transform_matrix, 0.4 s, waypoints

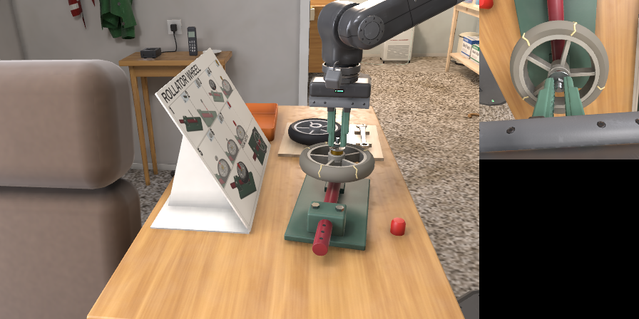R 649 0 127, -1 0 -100, 92 -40 -1, 12. Camera 952 790 457, -12 -91 -41, -99 15 -4
matrix: 0.402 0.915 -0.007 0.649 0.915 -0.402 0.000 0.000 -0.002 -0.006 -1.000 0.127; gripper: 0.012

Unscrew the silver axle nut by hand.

matrix: -0.439 0.898 -0.004 0.649 0.898 0.439 0.007 0.000 0.008 0.000 -1.000 0.126; gripper: 0.000
